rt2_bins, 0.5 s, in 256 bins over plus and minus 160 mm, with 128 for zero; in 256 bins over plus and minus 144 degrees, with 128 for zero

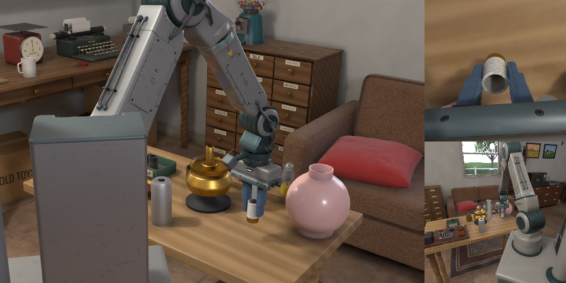R 305 -362 861, 1 0 -100, 82 57 0, 28. Base. Camera -781 -8 1460, 91 -21 -36, -21 -98 3

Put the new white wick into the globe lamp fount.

0 194 149 190 128 128 142 201 128 128 128
